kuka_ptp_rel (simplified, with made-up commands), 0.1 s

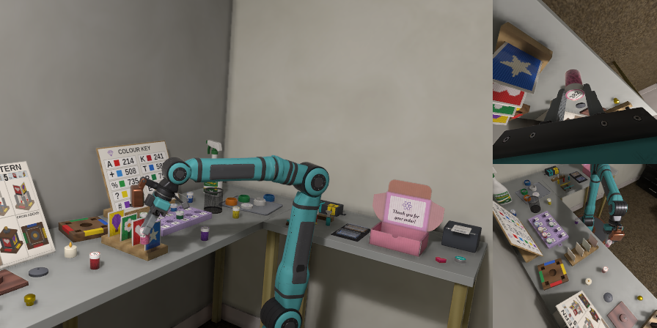R joints -74 -12 102 -2 64 5, 225 543 1077, 15 42 -90, -94 35 1, 34. Camera -1062 1256 1609, 73 -65 -19, -66 -75 7

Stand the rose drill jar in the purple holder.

PTP_REL {A1 1.60, A2 -1.69, A3 0.85, A4 -0.05, A5 1.00, A6 0.36}
GRIP(27.7)
